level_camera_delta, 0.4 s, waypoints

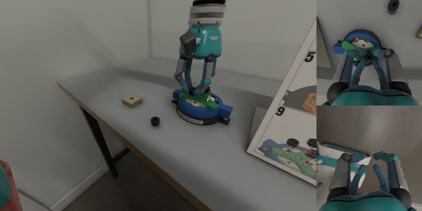R 208 562 -511, -1 100 -1, -87 -2 -49, 30, tips 0 -22 123, 21 0 123, 0 22 123, -21 0 123. L 87 127 262, 0 100 0, -97 0 -26, 19, tips 0 17 124, 17 0 123, 0 -16 124, -16 0 123. Base. Head 34 34. Camera 1013, 0 57 82, 100 0 0

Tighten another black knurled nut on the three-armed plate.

R500500501500500500500t500500500i500500500m500500501r500500500 L500498500500392500508t500504500i503500499m500495500r496500499 B500500501 E500500
